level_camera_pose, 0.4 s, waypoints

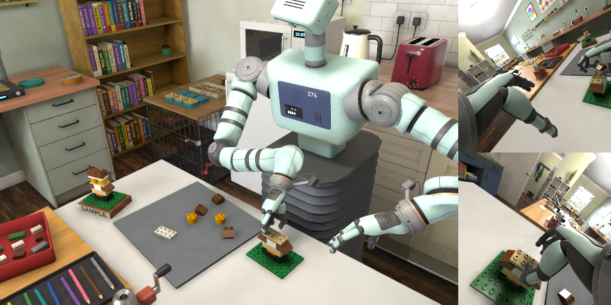R 91 643 735, 4 95 -31, -70 -20 -68, 26, tips 13 13 91, 13 65 92, 5 37 59. L 232 538 568, -35 91 20, 92 30 26, 81, tips 13 10 103, 18 -89 104, 3 -90 105. Base. Camera 739, -2 48 88, 100 5 0
R523661434504595469430480432026t500500500i500500500m500500500 L558635392465591520592530526081t500500500i500500500m500500500 B500500500

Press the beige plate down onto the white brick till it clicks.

R518656430477591467434460436027t500499500i500502499m500500503
